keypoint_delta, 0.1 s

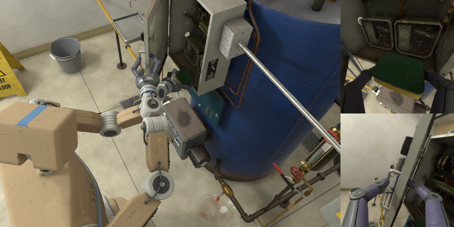R -73 830 824, -13 -7 99, 96 -26 10, 32, tips 0 -24 146, 0 24 147. L 98 1038 909, 56 40 72, 79 0 -61, 81, tips 0 53 146, 0 -45 147. Camera 1512, 3 83 56, 100 -3 0

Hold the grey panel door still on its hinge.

R500500500508497500491502498t500505500i500495500 L508500513489500509512500491t500497500i500506500
